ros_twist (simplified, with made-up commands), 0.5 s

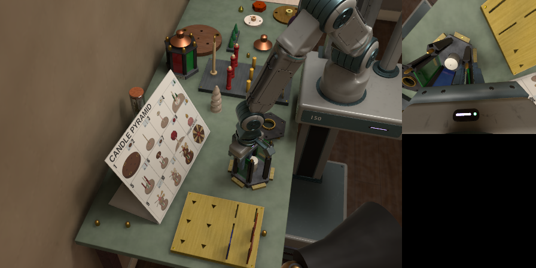R 366 -270 97, -1 0 -100, 87 -50 0, 18. Base. Camera 1154 -212 1145, -63 -16 -76, -24 97 0

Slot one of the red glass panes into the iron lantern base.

twist: {linear: {x: 0.030, y: 0.010, z: 0.131}, angular: {x: 0.00, y: 0.00, z: -0.17}}
gripper: {position: 0.018}
cmd_vel: {linear: {x: 0.000, y: 0.000}, angular: {z: 0.000}}
